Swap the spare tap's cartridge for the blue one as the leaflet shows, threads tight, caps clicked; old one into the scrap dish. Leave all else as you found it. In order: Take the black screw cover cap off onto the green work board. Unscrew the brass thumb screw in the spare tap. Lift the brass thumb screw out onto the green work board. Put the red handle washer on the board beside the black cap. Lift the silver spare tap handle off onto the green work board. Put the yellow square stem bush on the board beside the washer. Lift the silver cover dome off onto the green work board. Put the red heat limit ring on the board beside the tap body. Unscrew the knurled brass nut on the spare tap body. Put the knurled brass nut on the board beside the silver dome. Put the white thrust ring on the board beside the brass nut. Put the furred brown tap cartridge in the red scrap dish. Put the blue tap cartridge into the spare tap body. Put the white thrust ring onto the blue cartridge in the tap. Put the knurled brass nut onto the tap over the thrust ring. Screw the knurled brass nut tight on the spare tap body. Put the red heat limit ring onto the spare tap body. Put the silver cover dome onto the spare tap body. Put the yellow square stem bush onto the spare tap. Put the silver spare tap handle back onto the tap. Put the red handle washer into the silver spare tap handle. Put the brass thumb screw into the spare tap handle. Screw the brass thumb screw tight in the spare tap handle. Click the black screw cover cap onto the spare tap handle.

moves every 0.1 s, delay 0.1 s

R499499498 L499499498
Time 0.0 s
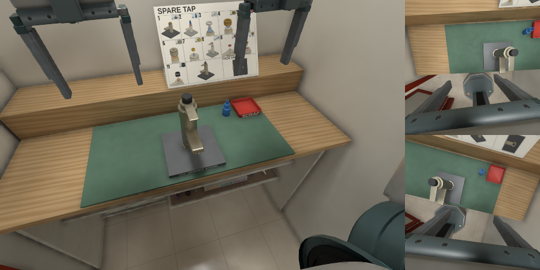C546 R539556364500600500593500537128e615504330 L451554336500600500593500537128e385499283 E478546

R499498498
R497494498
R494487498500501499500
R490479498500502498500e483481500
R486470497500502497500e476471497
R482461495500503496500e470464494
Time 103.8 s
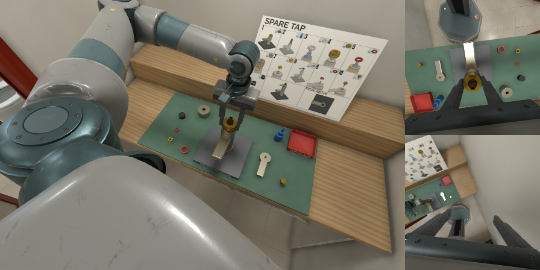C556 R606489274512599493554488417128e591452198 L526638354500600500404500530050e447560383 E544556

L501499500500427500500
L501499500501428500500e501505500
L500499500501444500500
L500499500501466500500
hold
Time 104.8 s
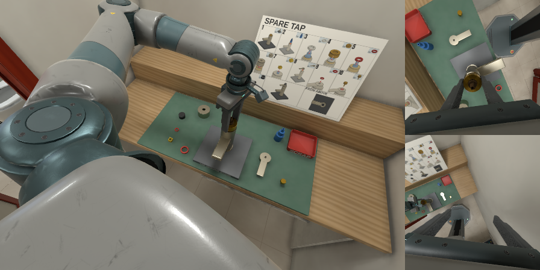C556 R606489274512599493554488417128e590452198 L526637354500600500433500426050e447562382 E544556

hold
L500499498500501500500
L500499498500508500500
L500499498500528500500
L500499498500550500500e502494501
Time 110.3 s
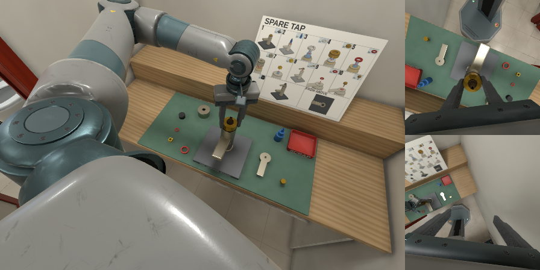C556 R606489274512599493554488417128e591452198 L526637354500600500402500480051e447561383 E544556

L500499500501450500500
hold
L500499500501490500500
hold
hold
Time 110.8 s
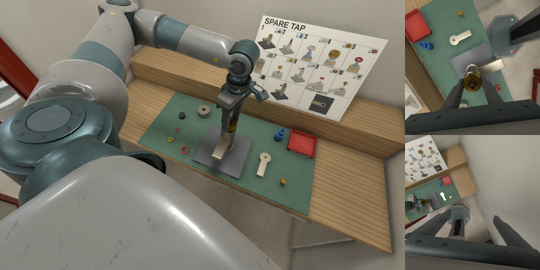C556 R606489274512599493554488417128e590452198 L526637354500600500434500425051e447562382 E544556

hold
L500499500500500500513
hold
hold
hold
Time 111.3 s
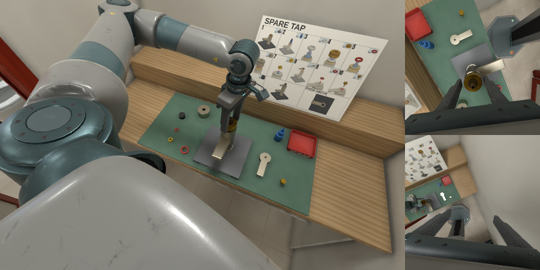C556 R606489274512599493554488417128e590452198 L526637354500600500435500424064e447562382 E544556

L500499498501513500500
L500499498501535500500e503496501
L500499498501556500500
L500499499500568500500
L500499499500572500500e502493501
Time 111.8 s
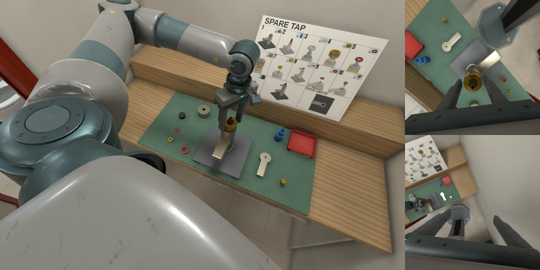C556 R606489273512599493554488417128e590452198 L526637354500600500410500457064e447561382 E544556

L500499499500573500500
L500499498500574500500
L499499498500574500500
L500499498500574500500e501495501
L500499499500573500500
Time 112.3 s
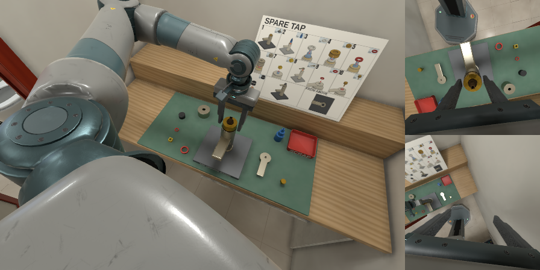C556 R606489273512599493554488417128e590452198 L526637354500600500418500558064e447559383 E544556

L500499499500573500500e502493501
L500499499500573500500
L500498499500574500500
L499499498500574500500e501493501
L499499498500574500500
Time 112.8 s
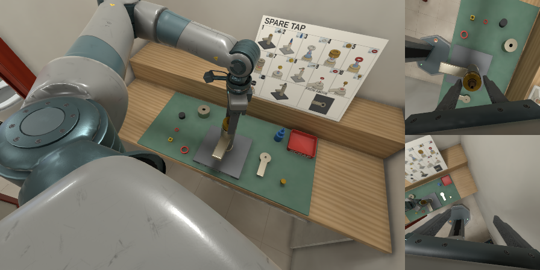C556 R606489273512599493554488417128e590452198 L526637354500600500511500599064e448557383 E544556

L500499499500573500500
L500499499500573500500
L500499499500573500500e504494500
L500499499500574500500
L500498499500574500500
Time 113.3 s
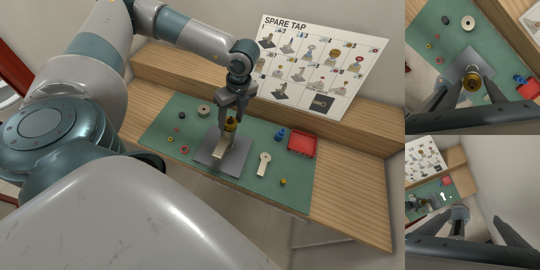C556 R606488274512599493554488417128e590452198 L526637354500600500592500539064e448554383 E544556

L500499498500574500500
L500499498500573500500e502493501
L500499498500573500500
L500499499500563500500
L500499499501541500500
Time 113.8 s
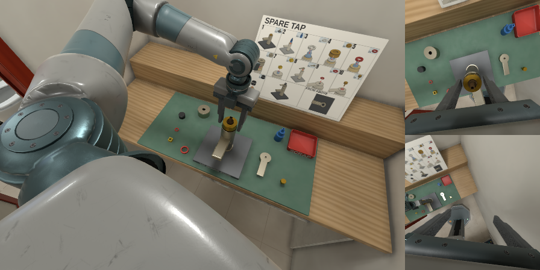C556 R606488273512599493554488417128e590452198 L526637354500600500579500439064e448552383 E544556

L499499499501519500460
L499499498500506500460
L500499498500501500460
L500499498500500501490
L500499498500489500490
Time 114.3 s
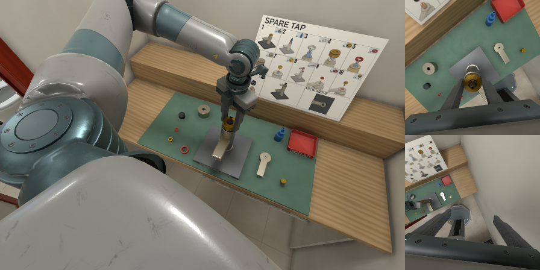C556 R606488273512599493554488417128e590452198 L526637354500600500561500421051e448551383 E544556

L500499498500467500490
L500499498500446500500e501502500
L500499498500433500500
L500499498500428500500
L500499498500427500500
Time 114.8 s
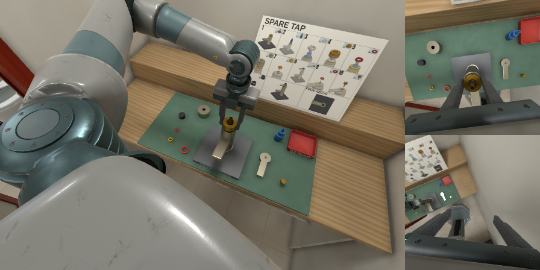C556 R606489273512599493554488417128e590452198 L526637354500600500595500469051e449552383 E544556

L500499498500426500500e501504500
L500499498500426500500
L501499498500426500500
L501499498500426500500
L501499498500426500500e501506500
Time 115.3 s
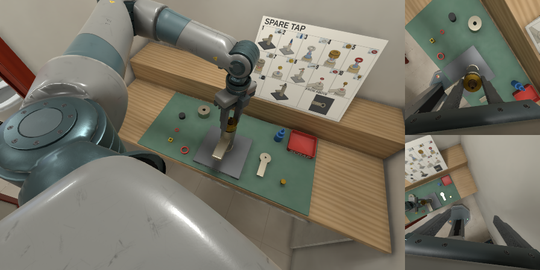C556 R606489273512599493554488417128e591452198 L526637354500600500573500568051e448555383 E544556

L501499498500427500500
L501499499500427500500e501503500
L501499499500427500500
L502499499500426500500
L502499499500426500500e501506500
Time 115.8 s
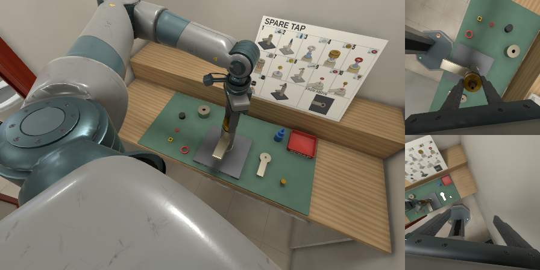C556 R606489274512599493554488417128e591452198 L526637354500600500476500597051e448557383 E544556

L502499499500426499500
L501499500500426499500e501503499
L501499500500426499500
L501499500500426500500
L501499500501426500500
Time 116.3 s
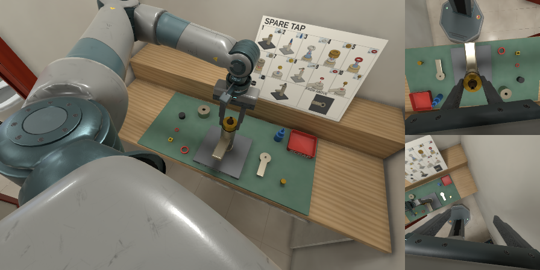C556 R606489274512599493554488417128e590452198 L526637354500600500403500526051e447559383 E544556

L501499500501426500500e501505500
L501499500501426500500
L500499500501435500500
L500499500501457500500
hold
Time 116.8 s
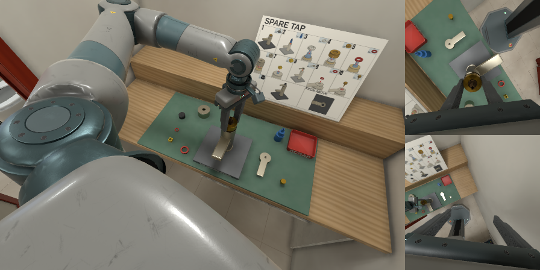C556 R606489274512599493554488417128e590452198 L526637354500600500427500432051e447561382 E544556

hold
hold
hold
L500499500501500500513
hold
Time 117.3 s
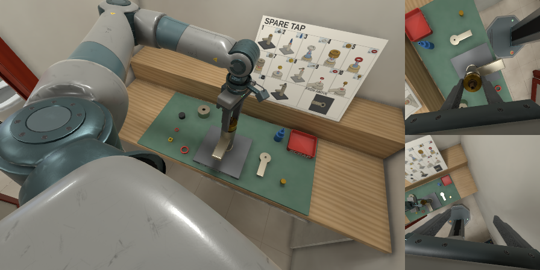C556 R606489273512599493554488417128e590452198 L526637354500600500435500424056e447562382 E544556

L500499499500502500500
L500499498500519500500
L500499498500542500500e502495501
L500499498500561500500
L500498499500570500500
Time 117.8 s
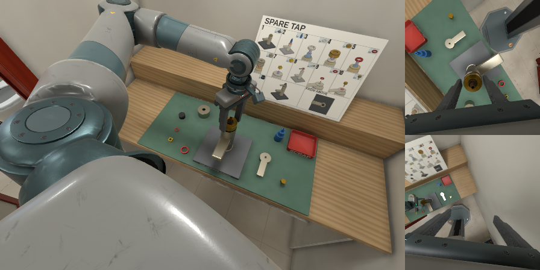C556 R606489273512599493554488417128e590452198 L526637354500600500417500445064e447561382 E544556

L500499499500573500500e502494501
L500499499500573500500
L500499498500573500500
L499499498500573500500e501494501
L499499499500574499500
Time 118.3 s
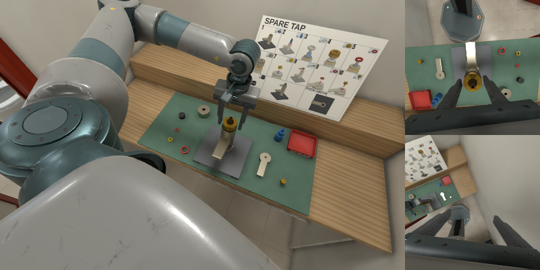C556 R606489273512599493554488417128e590452198 L526637354499600500410500544064e447559383 E544556

L500499499500574499500
L500499499500574500500e502494501
L500498499500573500500
L500498499500573500500
L500499498500573500500e502493501
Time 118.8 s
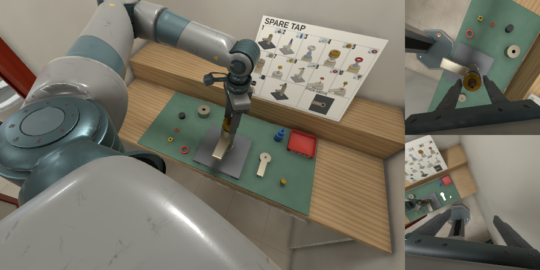C556 R606489273512599493554488417128e590452198 L526637354500600500495500600064e448557383 E544556

L500499498500574500500
L500499498500574500500
L500499498500574500500
L500499499500573500500e503496500
Re502500503 L500499499500573500500
